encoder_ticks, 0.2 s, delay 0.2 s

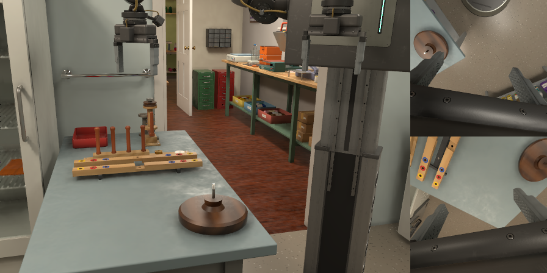R joints -29 126 15 112 -60 21 132, 427 -502 1188, 0 0 -100, 0 100 0, 110. L joints 128 -3 -102 128 -56 22 -137, 320 0 1215, 0 0 -100, 0 100 0, 110. Torso joints 895. Base. Camera 1266 196 1300, -84 -47 -27, -50 87 1
1713,3478,2219,3320,1360,2290,3544,110,3502,2016,889,3501,1416,2293,492,110,895,0,0,2048

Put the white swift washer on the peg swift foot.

1725,3453,2202,3347,1358,2262,3539,70,3502,2016,889,3500,1416,2293,492,110,895,0,0,2048
